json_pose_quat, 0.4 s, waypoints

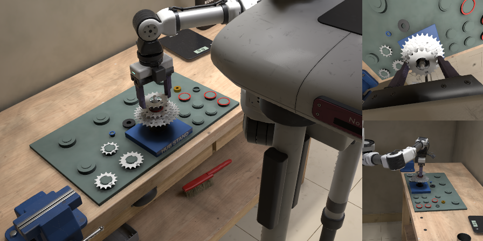R 624 -1 149, 0 1 -100, -17 -99 -1, 75. Base. Camera -149 628 840, 57 -54 -62, -71 -70 -6
{"arm": {"position": [0.624, -0.001, 0.149], "rotation": [0.003, -0.996, 0.086, 0.001], "gripper": 0.075}, "base": [0.000, 0.000, 0.000]}

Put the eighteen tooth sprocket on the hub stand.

{"arm": {"position": [0.625, 0.000, 0.142], "rotation": [0.009, -0.994, 0.093, 0.052], "gripper": 0.056}}
